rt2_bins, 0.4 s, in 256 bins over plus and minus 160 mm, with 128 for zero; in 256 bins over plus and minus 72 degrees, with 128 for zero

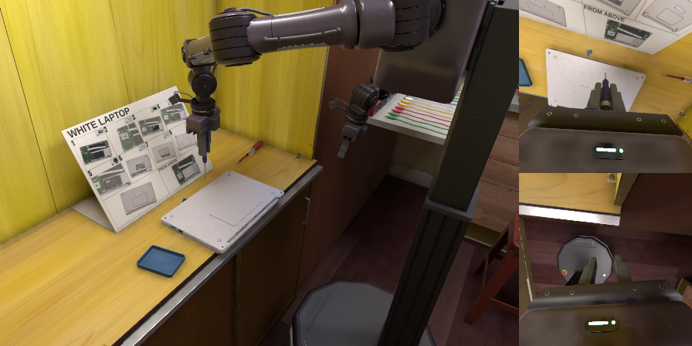R 254 -181 842, 17 3 -99, 16 -99 0, 32. L 547 204 922, 0 0 -100, 15 -99 0, 15. Base. Camera -104 1006 1501, 42 -73 -54, -85 -53 5

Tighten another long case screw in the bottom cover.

0 128 128 128 128 128 128 181 128 99 126 128 128 205 255 128 128 128
